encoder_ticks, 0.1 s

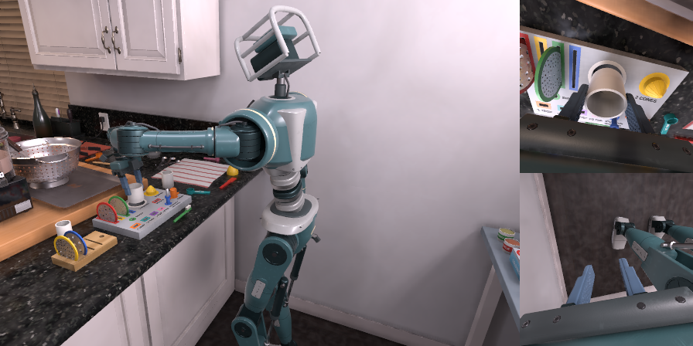R joints 2 26 -113 24 29 19 -112, 3 -334 478, -8 26 -96, -21 94 28, 40. L joints 91 31 -102 70 -77 88 40, 525 196 1002, -20 -1 -98, 2 -100 1, 56. Torso joints 485. Base. Camera -352 1055 1529, 36 -86 -37, -92 -40 2
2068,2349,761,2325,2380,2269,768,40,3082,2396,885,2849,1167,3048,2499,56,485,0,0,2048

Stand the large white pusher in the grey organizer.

2068,2349,761,2325,2380,2269,768,40,3078,2397,884,2849,1165,3045,2497,49,485,0,0,2048
